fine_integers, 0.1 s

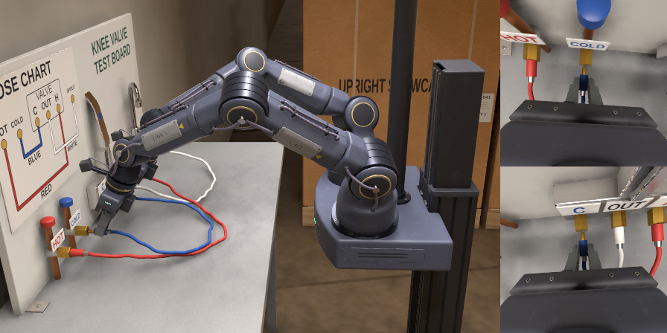R 689 31 78, 46 0 -89, 0 -100 0, 15. L 692 222 78, 45 0 -89, 0 -100 0, 15. Base. Camera 202 1351 701, 10 -92 -38, -99 -10 -3
68920,3087,7804,30505,-10,7494,1524,69188,22198,7783,-30550,11,-7218,1526,0,0,0

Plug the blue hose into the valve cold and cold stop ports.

69543,3118,7830,30508,-27,7505,29,69784,22121,7842,-30497,-73,-7331,26,-12,-4,-1
